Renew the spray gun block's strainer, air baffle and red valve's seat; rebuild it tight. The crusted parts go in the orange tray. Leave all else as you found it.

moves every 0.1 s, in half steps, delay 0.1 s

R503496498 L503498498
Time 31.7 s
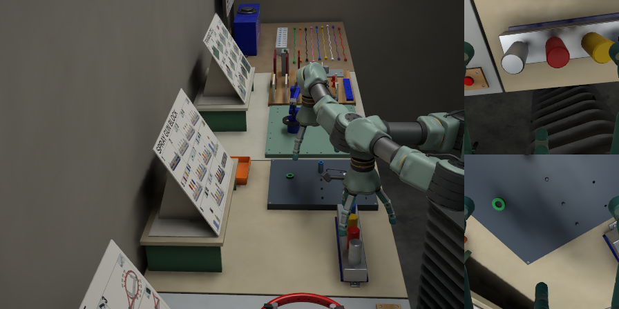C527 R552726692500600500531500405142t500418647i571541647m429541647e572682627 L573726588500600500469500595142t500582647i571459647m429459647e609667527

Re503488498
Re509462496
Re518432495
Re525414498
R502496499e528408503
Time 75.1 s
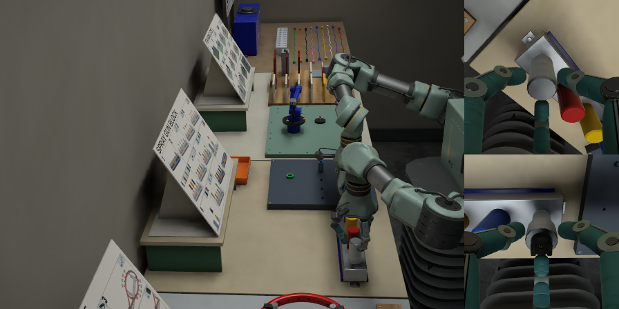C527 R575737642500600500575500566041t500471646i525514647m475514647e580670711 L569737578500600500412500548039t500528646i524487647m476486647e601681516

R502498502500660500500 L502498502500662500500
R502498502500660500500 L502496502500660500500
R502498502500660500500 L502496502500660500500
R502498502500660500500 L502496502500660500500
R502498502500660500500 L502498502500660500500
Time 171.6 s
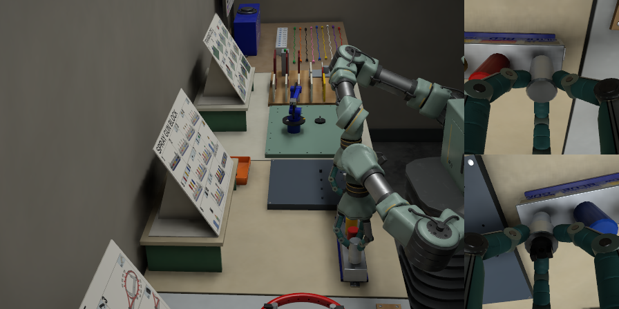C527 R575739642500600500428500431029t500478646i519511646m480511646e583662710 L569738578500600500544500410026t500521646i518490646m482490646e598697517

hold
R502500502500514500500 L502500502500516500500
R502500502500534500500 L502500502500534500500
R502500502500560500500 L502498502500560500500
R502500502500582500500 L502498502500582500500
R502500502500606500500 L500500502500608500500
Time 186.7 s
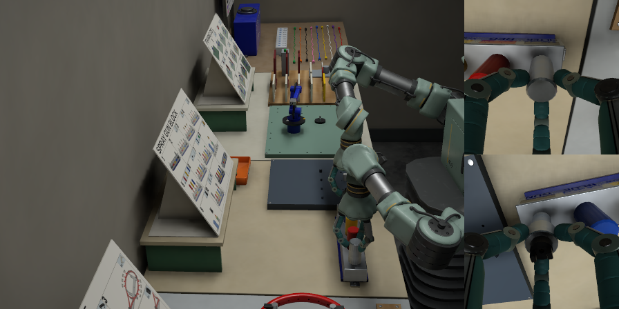C527 R575739642500600500428500431033t500475647i521512647m479512647e583662709 L569738578500600500544500410030t500523647i520489646m481489647e598695517

Rt500515494i481489490m517490491 Lt500485495i485508493m514508493
R503498504500526500500m516491492 L503496504500528500500
R503496504500574500500t500511496i485492493m513493494 L503496504500574500500t500488495m513508493
R502496502500620500500 L503496504500620500500i487509494
R502496502500648500500 L503496504500648500500t500486494i485510493m516509492
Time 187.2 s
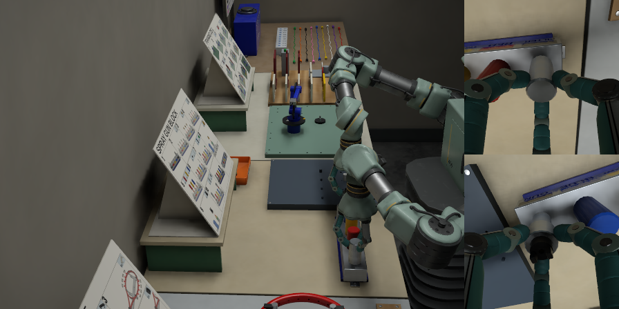C527 R575739642500600500410500456030t500477646i520511646m480512646e582663710 L569738578500600500515500401027t500521647i519489646m481489646e599693516

R502498502500658500500m512492494 L503496504500658500500
R502498502498660500500t500512495i483490492m515491493 L502496502500660500500t500484493i483511491m517510490
R502498502500660500500t500514494i482489490m517490491 L502496502500660500500t500483492i481512489m519511489
R502496502500660502500t500516493i480488489m519489490 L503496504500662500500
R502496502500660500500 L503496504500662500500
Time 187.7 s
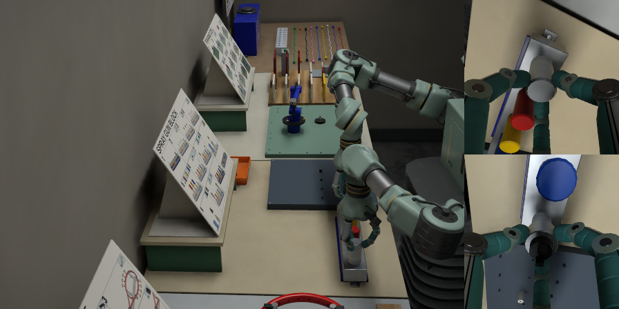C527 R575739642501600500420500560029t500477646i519511646m480511646e581666710 L569738578500600500419500442027t500521647i519489646m482489646e600687516

R502496502500662502500 L502496502500662500500
R502498502498662500500 L502496502500660500500
R502498502500662500500 L502496502500660500500
R502498502500662500500 L502496502500660502500
R502496502500660500500 L502496502500662502500
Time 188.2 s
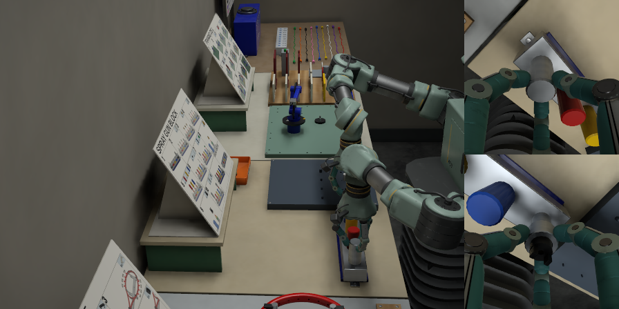C527 R575739642500600500519500598029t500477646i519511646m481512646e580670711 L569738578500600500412500548027t500521647i519489646m482489646e601682516

R502496502500660502500 L502496502500662500500
R502496502500660502500 L502496502498662500500
R502498502500662500500 L502496502498660500500
R502498502500662500500 L502496502500660500500
R502498502500662500500 L502496502500660500500
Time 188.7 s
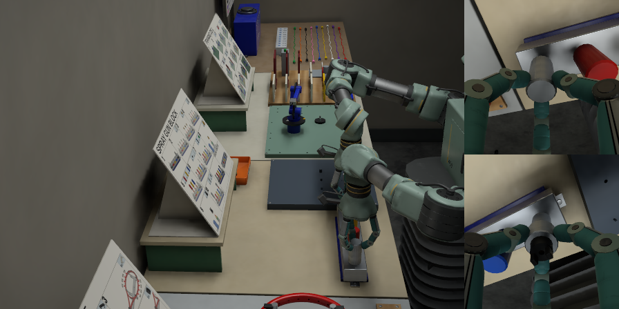C527 R575739642500600500597500526029t500477646i519511646m480512646e579674712 L569738578500600500505500600027t500521647i519489646m482489646e602677516

R502496502500660500500 L502496502500660500500
R502496502500660500500 L502496502500662500500
R502496502500660500500 L502496502500662500500
R502498502500634500500 L502496502500634500500
R502498502500588500500 L502496502500586500500
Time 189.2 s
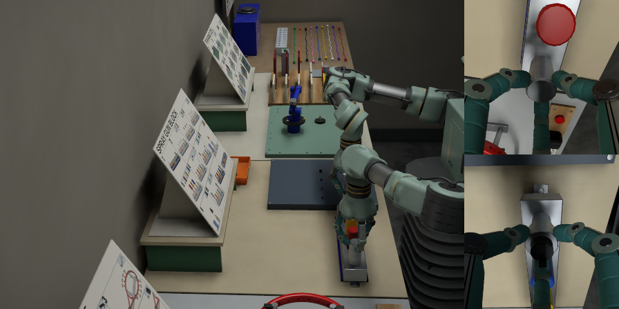C527 R575739642500600500567500426029t500477646i519511646m481512646e577680712 L569738578500600500591500541027t500521647i519489646m482489646e603673517

Rm518488489
hold
hold
Rt500513495i482491491m515490492
Rt500508497i489494495m509494496 Lt500488494i486510492m514509492
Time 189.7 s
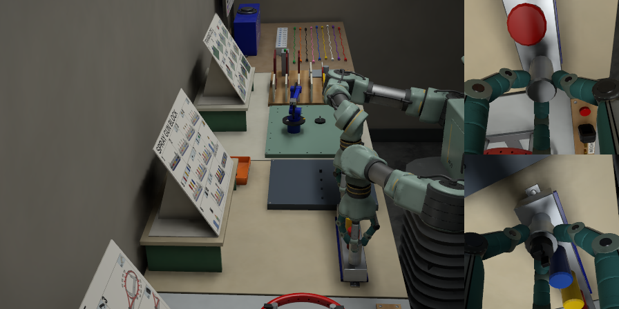C527 R575739642500600500553500415029t500477646i519511646m481511646e577681712 L569738578500600500597500524027t500521647i519489646m482489646e603673517

R502496502t500503499i496498499m503498499 Lt500496499i495504498m505503498
R502496502500498500500t500499500i501500500m500501500 Lt500501500i501500500m499500500
Rt500498500i502501500m499501500 L503496504498498500500t500502500i502499500m498499500
R502496502500488500500t500497500i502501500m498501500 L503496504498490500500t500503500i503498500m498498500
R502496502498450500500t500497500i502501500m498501500 L502494502500450500500t500504500i503498500m497498500
R503494504498404500500t500498500 L502494502500404500500
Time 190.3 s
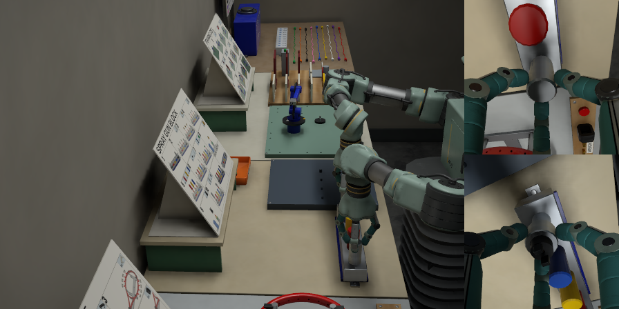C527 R575739642500600500559500419036t500473646i522513647m478513646e577681712 L569738578500600500595500531035t500525647i522487646m478487647e603673517

R503494504500366500500i503501500m498501500 L502494502500366500500e497512496
R502492502500348502500t500499500m498501500 L502494502500348500500
R502494502500342502500 L502492502500342502500
R502494502500340500500t500499500 L502494502500340500500
R504496501500340500500 L502496502500340500500
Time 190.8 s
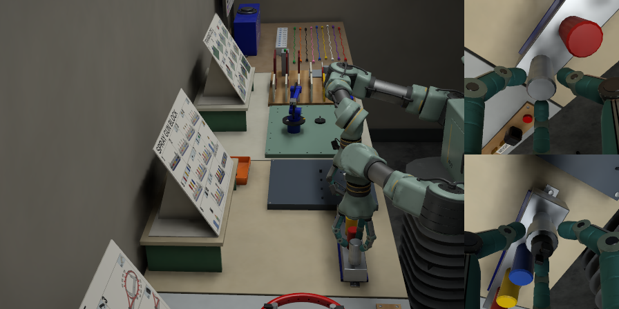C527 R575738642500600500600500506041t500472646i525514647m476514646e579675712 L569737578500600500525500597038t500527647i523486647m477486647e602676516

R502498502500340500500 L502498502500338500500
R502498502500340500500 L502498502500338500500
R502498502500340500500 L502498502500340502500
R502498502500338500500 L504498501500340500500
R502498502500338500500 L502498502500340500500
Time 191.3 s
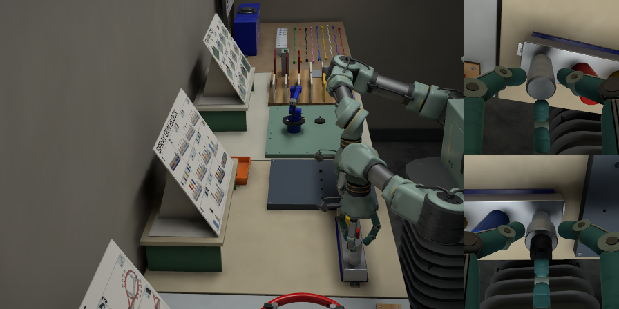C527 R575738642500600500539500592041t500471646i525514647m475514646e580669711 L569737578500600500424500565038t500527647i523486647m477486647e601680516

R502496502500338500500 L502498502500340500500
R502498502500340500500 L502496502500338500500
R502496502500340500500 L502496502500338500500
R502498502500340500500 L502496502500340500500e492522503
R502498502500340500500 L502498502500340500500
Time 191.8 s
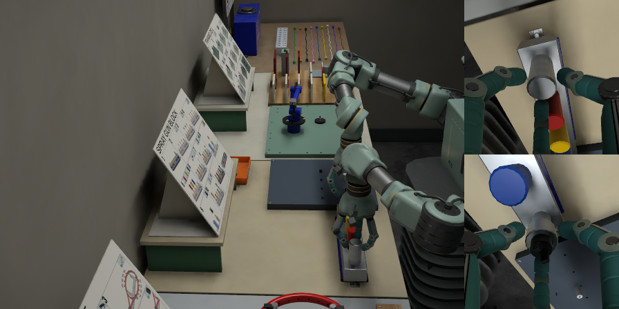C527 R575738642500600500434500575041t500471646i525514647m475514646e581666710 L569737578500600500409500460038t500527647i523486647m477486647e600686516

R502498502500340500500 L503498504500340500500
R503500504500340500500 L503500504500340500500
R502502502500338500500 L503502504500340500500
R502502502500338500500 L502502502500340500500
R502504502500346500500 L502502502500346500500
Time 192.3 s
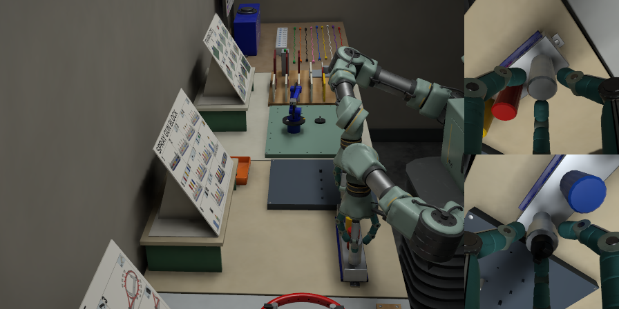C527 R575739642500600500404500473041t500471646i525514647m475514646e582663710 L569738578500600500496500400038t500527647i523486647m477486647e599692516

R502502502500390500500 L502502502500388500500
R502500502500438500500 L502500502
L502498502500476500500
hold
hold
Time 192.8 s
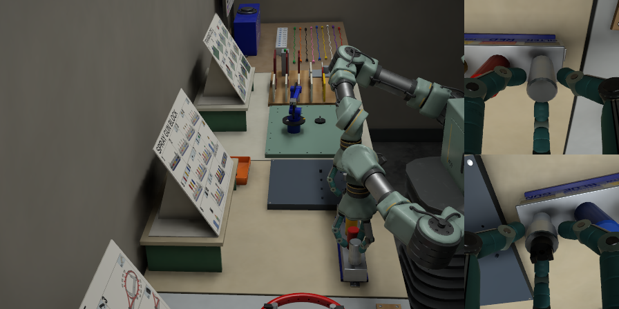C527 R575739642500600500428500431041t500471646i525514647m475514646e582662710 L569738578500600500544500410038t500527647i523486647m477486647e598695517

hold
Rt500505500i495497500m504498500 L502498502t500494500i496503500m505503500
hold
Rt500505500i495497500m504498500 Lt500494500i496503500
Rt500505500i495497500m504497500 Lt500499499i495502500m505503500
Rt500501500i498499499m501499500 Lt500498499i499500500m501501499
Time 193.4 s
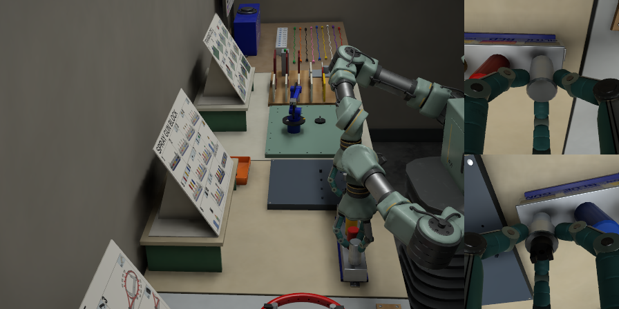C527 R575739642500600500428500431032t500476647i521512648m479512647e582662709 L569738578500600500544500410029t500523647i519489647m481489648e598695516

Rt500510496i486492493m512493494 Lt500488495i488507494m513508493
Rt500519491i475486485m524486486 Lt500478490i477513486m524514485
Rt500525486i468482478m531482479 Lt500473485i470518478m531518478
R502496502500522500500i469482479m530483480 L502496502500524500500i470517479
R502496502500564500500t500522489i473484482m527485483 L503496504500564500500
R502496502500604500500t500516492i478487487m521488488 L503496504500604500500t500480490i477514486m524515485
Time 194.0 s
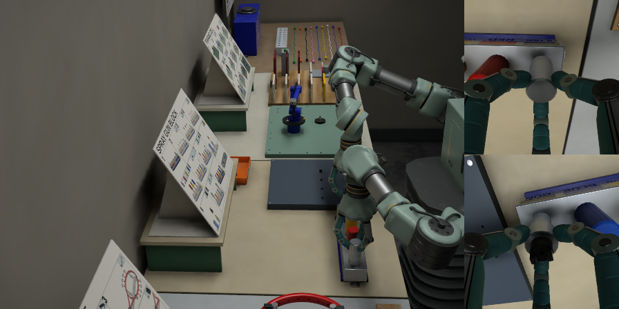C527 R575740642500600500424500435028t500478646i519511646m481512646e582663709 L569739578500600500539500408025t500520646i518489646m482489646e599694516

R502496502500628500500 L503496504500628500500t500482492i479513488m522513487
R502496502500636500500 L503496504500636500500t500479490i477515485m525515484
R502496502500638500500 L503496504500638500500t500478489i475516484m527515483
R502496502500638500500 L502496502500638500500t500475487i472517481m529517480
R503496504500638500500 L502496502500638500500t500474486i471517480m530518479
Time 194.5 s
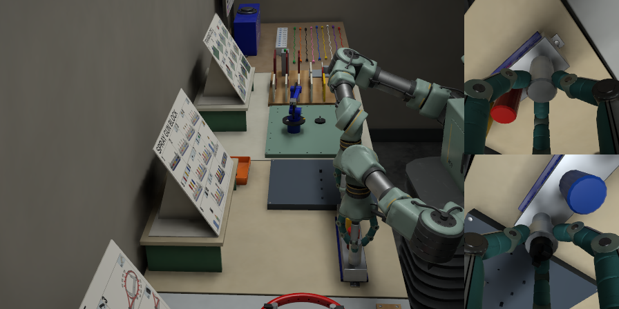C527 R575740642500600500401500516029t500477646i520510646m481512646e582665710 L569739578500600500455500411026t500521646i518490646m482489646e600689516

R502496502500638502500t500519491i475487485m523486486 L502496502500640500500
R502496502500638502500t500522489i472485482m526484483 L503496504500640500500
R502496502500638502500t500524487i469484479m529483480 L503496504500640500500
R502496502498640500500 L503496504500638500500
R503496504498640500500t500521489i472485482m526484483 L502496502500638500500
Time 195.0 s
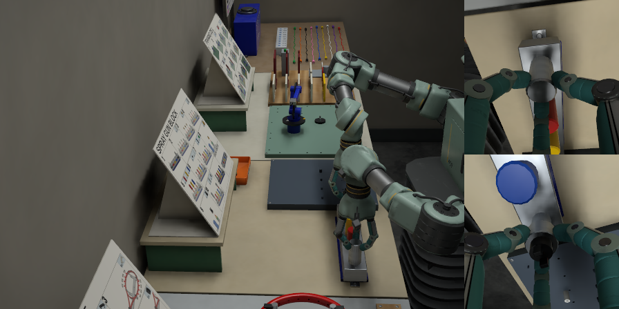C527 R575740642500600500457500590029t500478646i519511646m481512646e581668710 L569739578500600500401500487025t500520646i518489646m482489646e600684516

R503496504498640500500t500516492i478488487m520487488 L502496502500638500500
R502496502500638500500 L502496502500638500500
R502496502500638500500 L504496501500638500500
R502496502500638500500 L504496501500638500500
R502496502500638500500 L504496501500638500500
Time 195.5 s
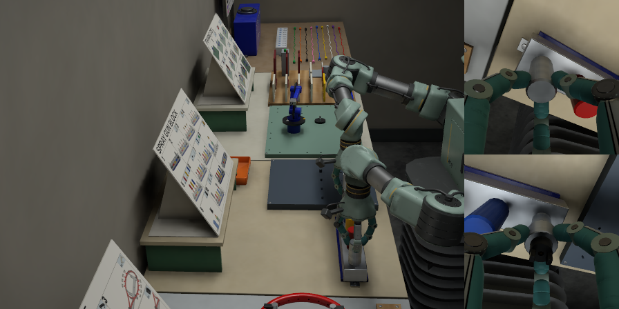C527 R575740642500600500550500587029t500477646i519510646m480511646e580671711 L569739578500600500433500574025t500520646i518489646m482489646e601680516

R502496502500622500500 L502496502500622500500
R502496502500592500500 L502496502500592500500
R502496502500562500500 L502496502500562500500
R502496502500544500500 L502496502500544502500i471518479m530517479
R502496502500538502500 L502496502500538502500
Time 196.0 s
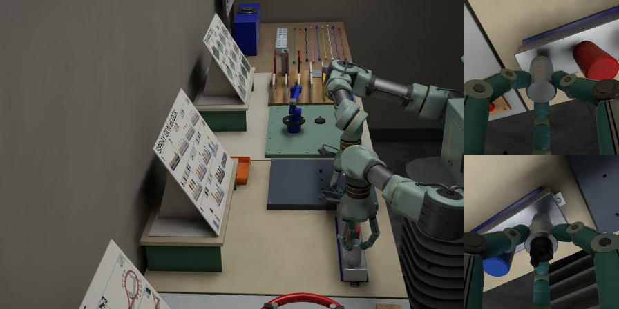C527 R575740642500600500594500534029t500477646i519511646m480511646e579674712 L569739578500600500497500600025t500520646i518489646m482489646e602677516

R502496502500536502500 L502496502500536502500
R502496502500536502500 L502496502498536500500t500477488i474517482m528516482
R502496502500534500500 L502496502498536500500t500482491i480514487m522513487
R502496502500534500500 L502496502498536500500t500479490i477516485m525514485
R502496502500536500500t500520491i475487485m523486486 L502496502500534500500t500477488i474517482m528515482
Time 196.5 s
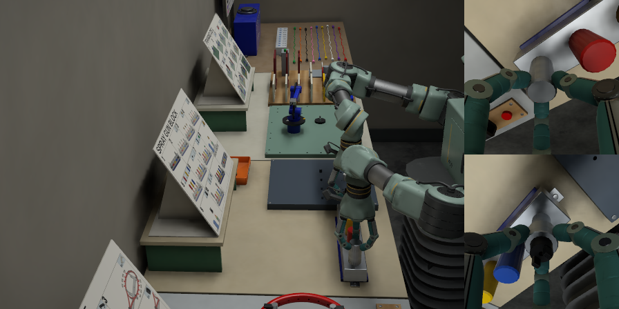C527 R575740642500600500600500509029t500477646i520510646m481512646e578675712 L569739578500600500522500598026t500521646i518489646m482490646e602676516

R502496502500536500500t500522489i472486482m526484483 L502496502500534500500t500474486i472519480m531516479
R502496502500536500500t500524488i469485480m528482481 L502496502500536500500
R502496502500536500500m527481481 L504496501500536500500i473520480
R503496504498536500500i468485479 L504496501500536500500m532515479
R503496504498532500500 L504496501500532500500
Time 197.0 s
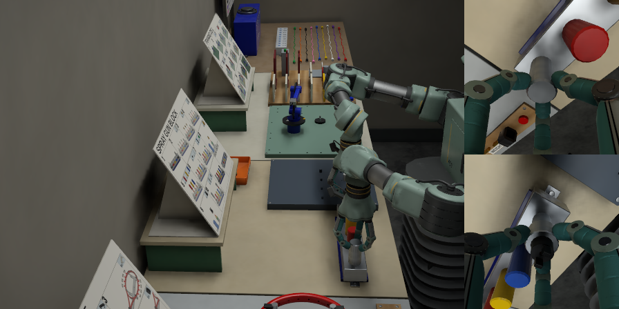C527 R575740642500600500599500485028t500478646i521509646m482513645e578677711 L569739578500600500545500590025t500520646i516488646m481491646e602675516

R503496504500526500500 L504496501500526500500
R503496504500518500500i467487479m525479481 L504496501500520500500i474522480m533514479
R503496504500514500500 L504496501500516500500
R503496504500514502500 L504496501498514500500
R503496504500514502500 L504496501498512500500
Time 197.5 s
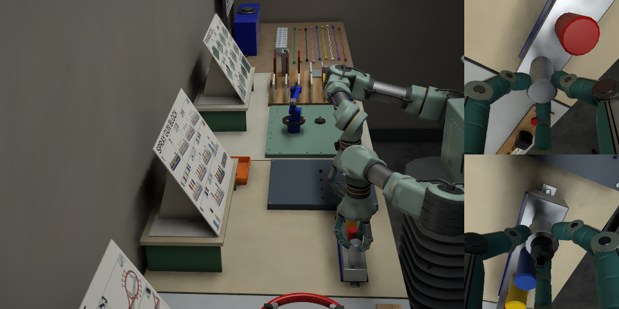C527 R575740642500600500595500470028t500478646i521509646m483513645e578678712 L569739578500600500558500581025t500520646i516488646m481491646e602675516

R503496504500514500500i466488479m525478481 L504496501498512500500i475523480m534512479
R503496504500514500500 L504496501500512500500
R503496504500514500500i466489479m524477481 L504496501500514500500
R502496502500514500500 L504496501500514500500
R502496502500512500500 L504496501500514502500t499475486i476524480
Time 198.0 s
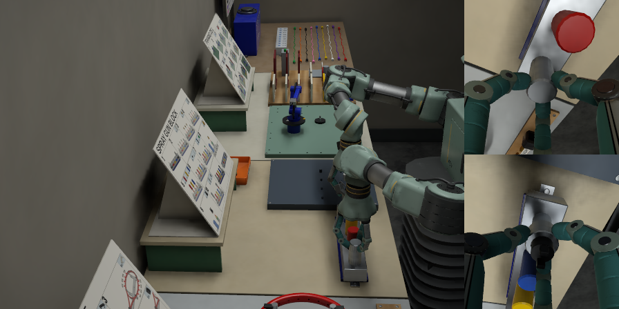C527 R575740642500600500592500462028t500478646i521509646m482513645e578678712 L569739578500600500564500577025t500520646i516488646m481491646e602675517

R502496502500512500500 L504496501500514502500
R503496504500514500500i465490479m524476481 L504496501500514500500t499475486m535511478
R502498502500498500500 L502496502500498500500
Lt499475486i477526479m535510478
hold
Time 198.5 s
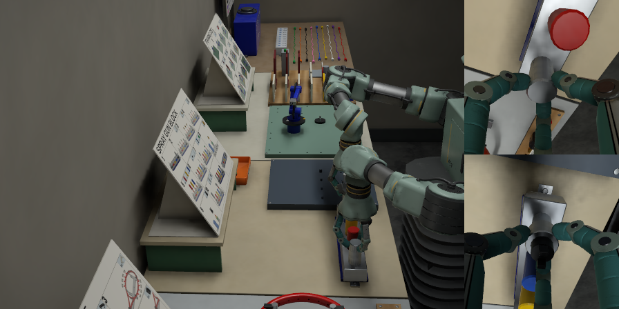C527 R575740642500600500591500458028t500478646i520509646m482513645e578678712 L569739578500600500567500574025t500520646i516487646m480492646e603675516

hold
hold
R502498502500512500500i466490479m524476481 Lt499483492i482517488m523510488
R502498502500522500500 Lt500496498i496505498m506502498
R502498502500530500500 Lt500501500i501500500m499499500
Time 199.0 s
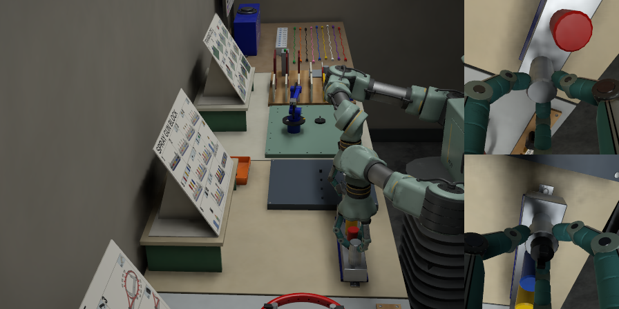C527 R575740642500600500591500458028t500478646i520510646m482512645e578678712 L569739578500600500566500575026t500521647i516488646m480492646e603675516

R502498502500532500500 Lt500502500i502499500m499498500
R502498502500496500500t501523488i464492479m522474481 L502498502500500500500t500503500i503499500m498498500
Lt500504500i504499500m497497500
Rt501524488i463494479m521472481 Lt500504500i505499500m498497500
Li504500500
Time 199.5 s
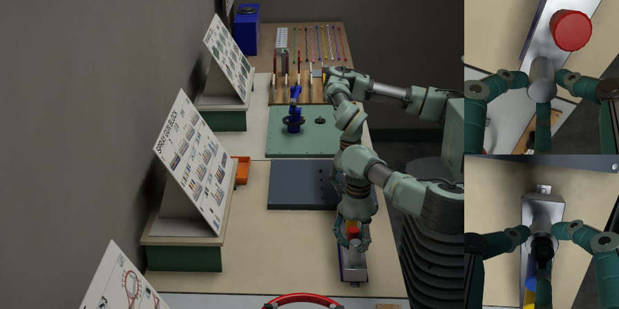C527 R575740642501600500589500455028t500478646i520509646m482513645e578678712 L569739578500600500566500575035t500526647i520486646m477489647e603675516

Lm500498500
Rt501518492i473490485m521481486
Rt500506498i490498497m507492497
Rt500499500i500501500m499500500 L502496502
Rt500498500i501502500m498501500
Rt500497500i502502500m497501500
R502498502t500497500i502502500m497501500
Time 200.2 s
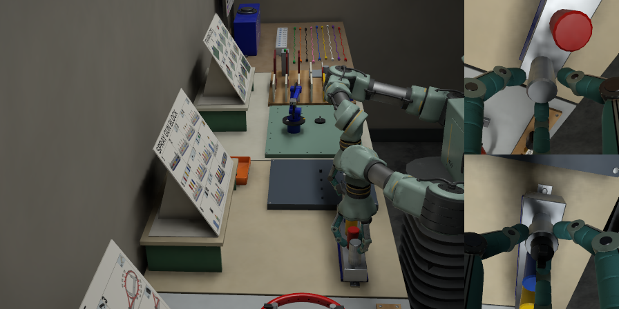C527 R574740642500600500589500455033t500475646i523510647m480514646e578678712 L569739578500600500566500575039t500528647i524486646m476486647e602675516

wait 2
Rt500499500i501502500m498500500
Rt500499500i501502500
Rt500499500i501502500m498499500
Rt500499500
R502494502 L502494502
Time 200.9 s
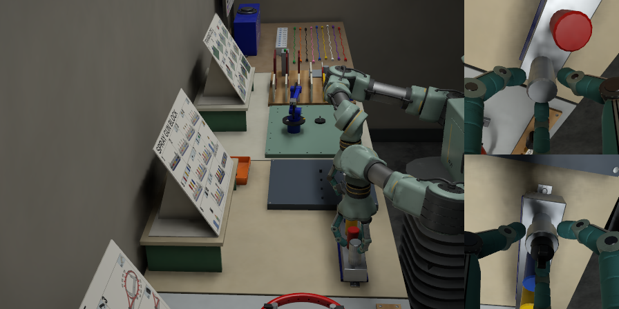C527 R575740642500600500589500455041t500472646i525514647m476514646e578678712 L569739578500600500566500575039t500528647i524486646m476486647e603675516

R502478502 L502478502
R502456502 L503462504500502500500
R503440504 L504454514500516500500
R503434508500496500500 L506456527500532500500
R505442526500484500500 L506468546498556500500
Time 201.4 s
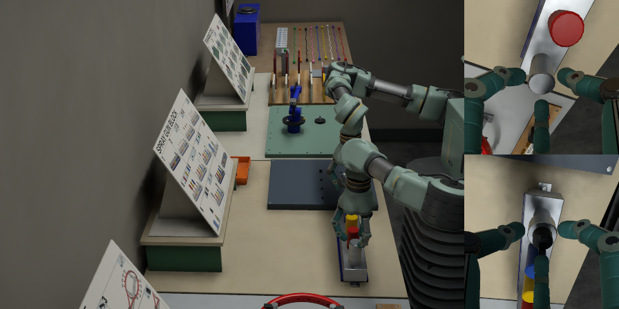C527 R575732642501600500589500455041t500471646i525514647m475514646e579673712 L569733580500600501571500571039t500528647i524486646m476486647e603671518

R506454546498470500500 L508478559498576500500
R509468571498456500500 L507492568498588500500
R511482585498448500500 L509504567500588500500
R511494581500452502500 L507520556500574500500
R511500565500464502500 L507532537500556500500
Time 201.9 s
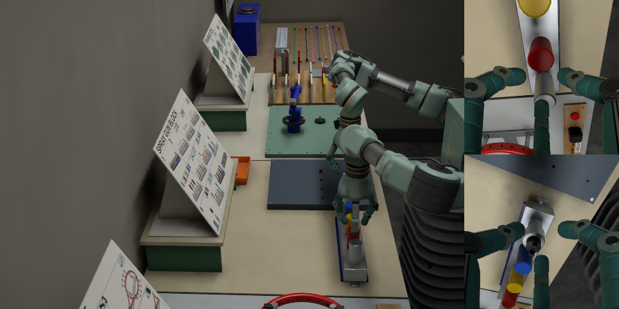C527 R576726654500600499598500481041t500471646i525514647m475514646e585669724 L570732592500600500597500523039t500528647i524486646m476486647e596668527

R507502539 L505542520500534500500
R505500520500490500500 L503542508
L502530502
L502516500
hold
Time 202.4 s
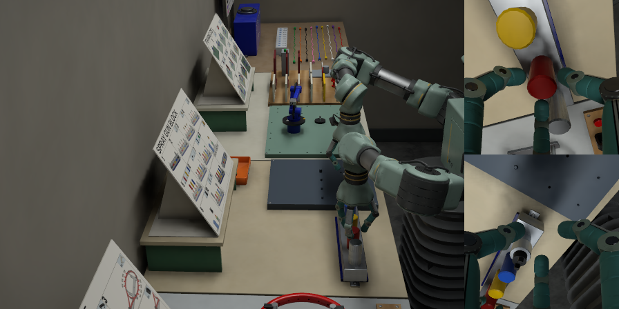C527 R576727660500600499600500490041t500471646i525514647m475514646e587669729 L570739594500600500600500508039t500528647i524486646m476486647e593671529

hold
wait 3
R502498498
L502498498
hold
hold
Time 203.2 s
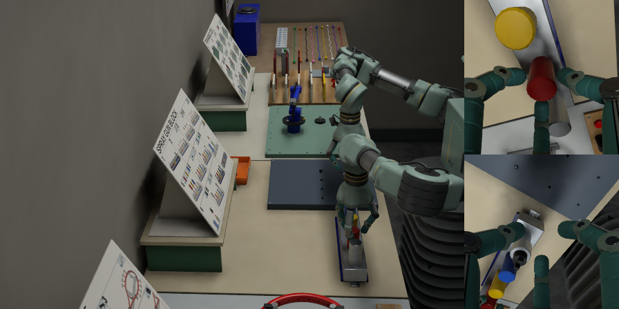C527 R576727659500600500600500490041t500471646i525514647m475514646e587669729 L570739594500600500600500508039t500528647i524486646m476486647e594672528

R502498500
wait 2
Lt500494500i496502500m505503500
hold
Lt500494500i496502500m505503500
Lt500499500i496503501m505503500
Li501500500m505503499
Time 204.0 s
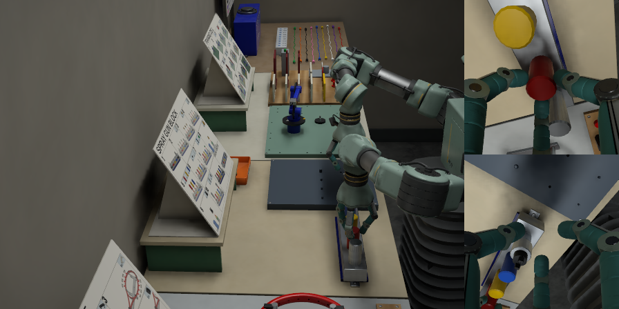C527 R576727659500600499600500490041t500471646i525514647m475514646e587669729 L570739594500600500600500508030t500523647i520488647m481489647e594672528

Lt500493497i494504497m507504497
Lt500482492i482511489m518510489
Lt500479490i477513487m522513486
L502498502500492500500
L502496502500476500500m522512487
L502496502500460500500i478514487m522513486
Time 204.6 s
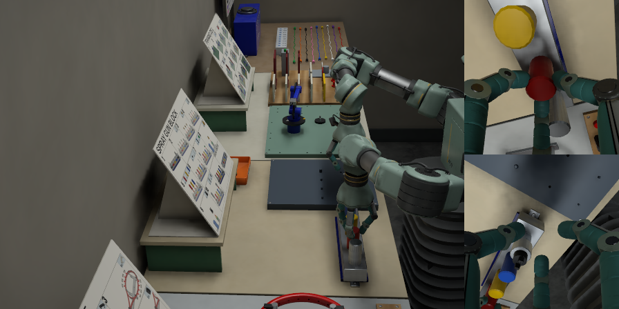C527 R576727659500600499600500490041t500471646i525514647m475514646e587669729 L570739594500600500599500512026t500521646i519489646m483490646e593672528

L502496502500452502500t500480490m523514485
L500496502500448502500t500478489i473514484m524517483
L500496502500446502500t500475487i469513481m525519481
L501496504500446500500t500475486i467512479m524521480
L501496504500444500500i466511479m523522480
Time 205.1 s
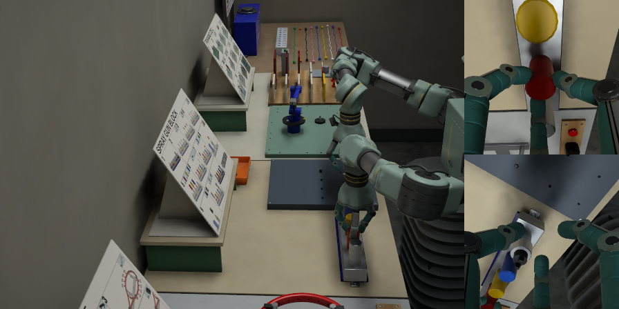C527 R576727659500600500600500490041t500471646i525514647m475514646e587669729 L571740593500600500589500545026t500521646i522493646m487487645e593673528

L501496504500428500500i466510480m523523481
L498496502500398502500
L498496502500368502500
L500496502500350502500
L500496500500344500500m528520479
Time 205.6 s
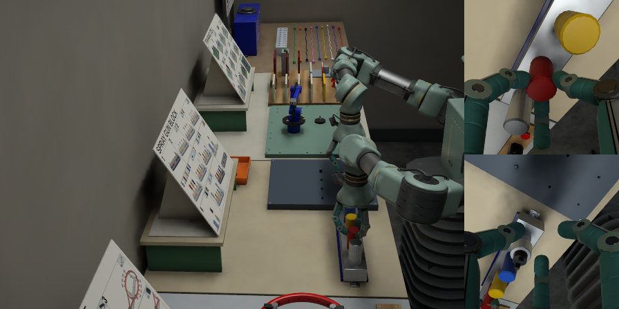C527 R576727659500600499600500490041t500471646i525514647m475514646e587669729 L570739594500600500539500592025t500521646i517488645m482491646e593676527

L502496500500344500500
L502496500500344500500i472516481
L502496500500344502500
L502496500500344502500i473516481m530518478
L502496500500344500500
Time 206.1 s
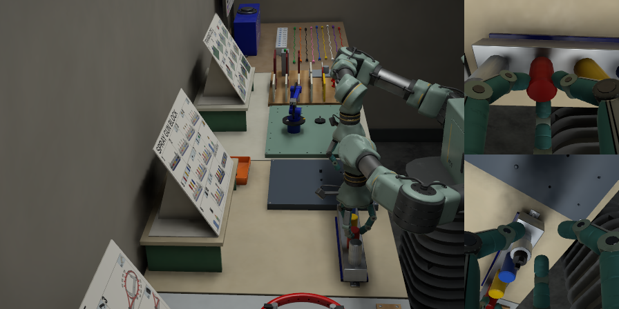C527 R576727659500600499600500490041t500471646i525514647m475514646e587669729 L570739594500600500437500577025t500521646i516488645m481491646e592681527

L502496500500344500500
L502496500500344500500
L502496500498346500500
L502496500498346500500i474517481m531517478
L502496500500344500500
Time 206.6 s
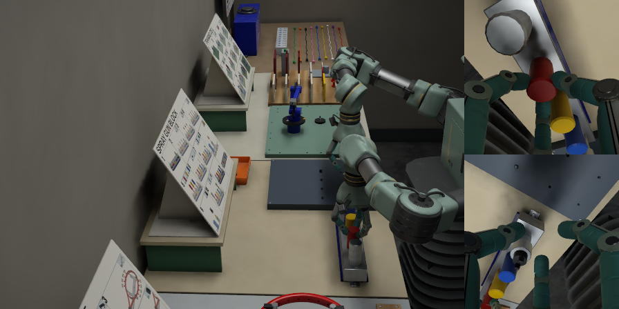C527 R576727659500600499600500490041t500471646i525514647m475514646e587669729 L570739594500600500402500481025t500520646i517488645m481491646e590687527

L502496500500344500500
L502496500500344500500
L502496500500344500500
L502496500500344500500
L502496500500344500500
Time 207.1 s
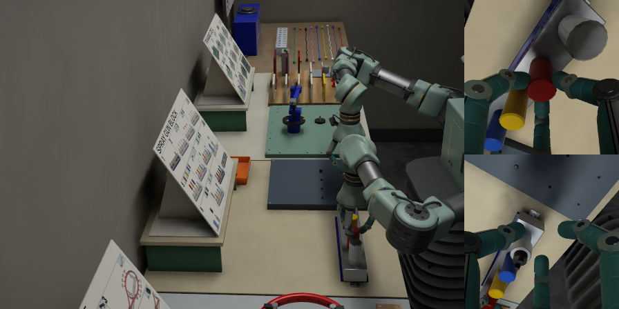C527 R576727659500600499600500490041t500471646i525514647m475514646e587669729 L570739594500600500471500404025t500520646i518488646m482490646e589695528

L502496500500370500500
L502496500500416500500
hold
hold
hold
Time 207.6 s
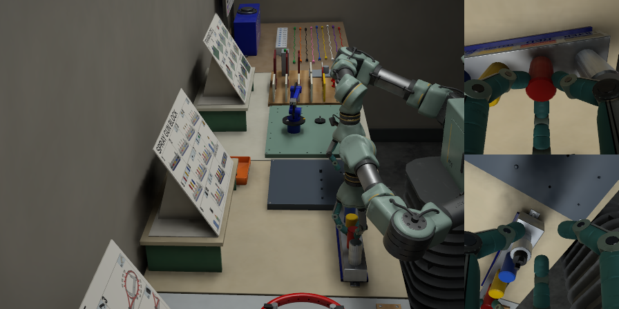C527 R576727659500600499600500490041t500471646i525514647m475514646e587669729 L570739594500600500529500404025t500520646i518489646m482490646e589699529

hold
Lt500481491i478513487m523515485
L502496500500502500500t500493497i492505496m509505496
Lt500501500i501500500m499500500
L502496500500512500500t500502500i501499500m498499500
L502494502500550500500t500503500i502499500m498499500
L502490502500596500500t500503500i502499500m497499500
L502488502500634500500i502499500m498499500
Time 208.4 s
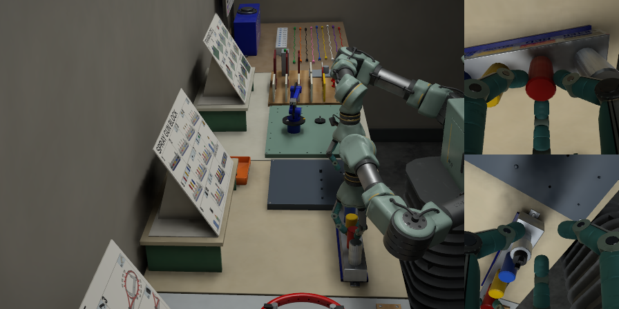C527 R576727659500600499600500490041t500471646i525514647m475514646e587669729 L570739594500600500515500401032t500524646i521487646m480488647e589696528

L504488501500652500500
L504492501500658502500t500501500i501500500m498499500
L504494501500660502500t500502500i501500500m498499500
L502496500500660502500i501500500
L502496500498660500500
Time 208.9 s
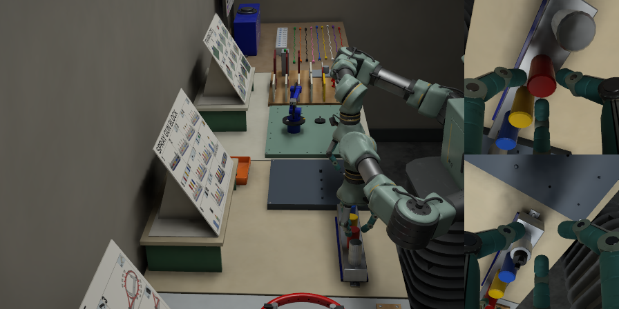C527 R576727659500600499600500490041t500471646i525514647m475514646e587669729 L570737594500600501422500437037t500527646i523486646m477487647e590688527

L502498500498660500500i501500500
L502498502498660500500
L502498502500662500500
L502496502500662500500
L502496500500662500500
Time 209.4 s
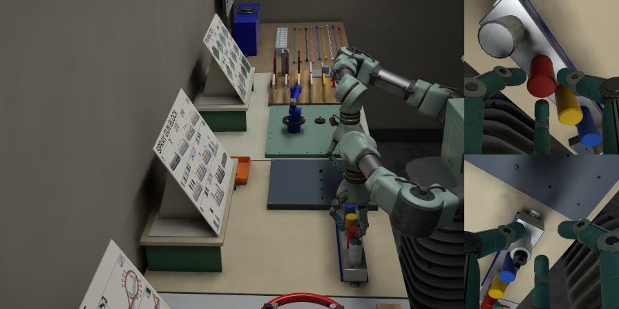C527 R576727659500600499600500490041t500471646i525514647m475514646e587669729 L570738594500600500410500543039t500527646i524486646m476487647e591681527

L502496500500660500500
L502498500500660500500
L502498500500660500500
L502498502500660500500
L502498502500660500500
